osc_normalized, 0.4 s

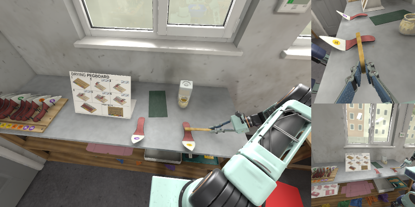R 439 -176 44, 0 80 -60, 99 6 8, 13. Base. Head 6 49. Camera -2 144 761, 66 7 -75, 10 -99 0

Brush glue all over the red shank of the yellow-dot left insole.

[-0.002, -0.001, -0.018, -0.019, -0.002, -0.003, 0.87, 0.000, 0.000, 0.000, 0.000, 0.000]
